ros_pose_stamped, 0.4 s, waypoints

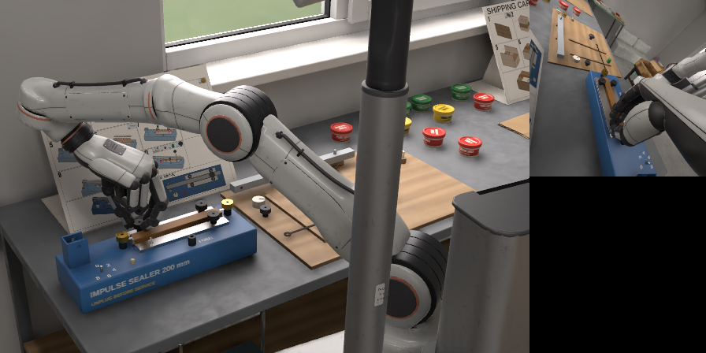R 561 285 99, -5 -7 -100, -52 -85 8, 13, tips 18 50 176, 34 83 178, 8 84 178, -14 61 80, -31 59 73. Base. Camera -729 631 887, 80 -39 -47, -43 -90 1
pose: {position: {x: 0.5609, y: 0.2845, z: 0.0993}, orientation: {x: 0.961, y: -0.272, z: -0.013, w: 0.040}}
gripper: {position: 0.0125}
thumb: {thumb_x: 0.0181, thumb_y: 0.0498, thumb_z: 0.1760}
index: {index_x: 0.0340, index_y: 0.0827, index_z: 0.1778}
middle: {middle_x: 0.0083, middle_y: 0.0845, middle_z: 0.1779}
ring: {ring_x: -0.0140, ring_y: 0.0612, ring_z: 0.0795}
little: {little_x: -0.0309, little_y: 0.0590, little_z: 0.0726}
base: {forward: 0.0000, left: 0.0000, turn_left: 0.000}

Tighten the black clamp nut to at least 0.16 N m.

pose: {position: {x: 0.5600, y: 0.2843, z: 0.1003}, orientation: {x: 0.960, y: -0.276, z: -0.013, w: 0.041}}
gripper: {position: 0.0176}
thumb: {thumb_x: 0.0175, thumb_y: 0.0466, thumb_z: 0.1762}
index: {index_x: 0.0344, index_y: 0.0858, index_z: 0.1779}
middle: {middle_x: 0.0085, middle_y: 0.0878, middle_z: 0.1782}
ring: {ring_x: -0.0142, ring_y: 0.0616, ring_z: 0.0792}
little: {little_x: -0.0303, little_y: 0.0590, little_z: 0.0726}
base: {forward: 0.0001, left: 0.0001, turn_left: 0.000}
